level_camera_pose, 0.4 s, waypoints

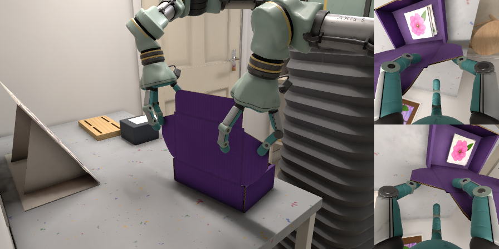R -59 227 686, 19 97 -17, 45 -24 -86, 72, tips 0 -44 147, 38 22 147, -38 22 147. L 106 227 532, -19 96 18, 89 25 -37, 71, tips 0 44 147, 38 -22 147, -37 -22 147. Base. Camera 416, -1 33 94, 100 3 0
R485557421519597483545476414072t500500500i500500500m500500500 L527557383481596518589525463071t500500500i500500500m500500500 B500500500

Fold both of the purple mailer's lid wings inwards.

R486557423519597483524478405072m500501500 L529557384481597518596522484072t500501499i499499500
